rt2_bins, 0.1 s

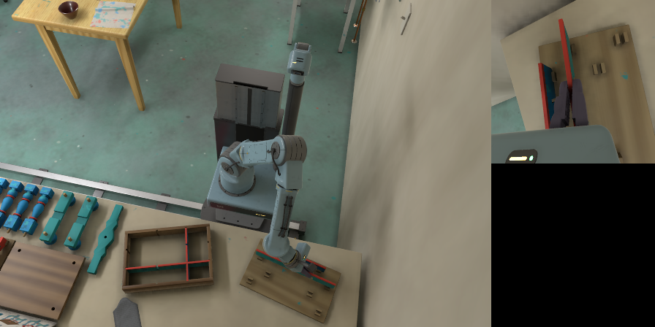R 455 357 72, 15 69 -70, 98 -21 0, 5. Base. Camera 966 218 1554, -52 -10 -85, -22 98 1

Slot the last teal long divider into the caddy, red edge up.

0 128 128 140 128 128 128 255 128 128 128
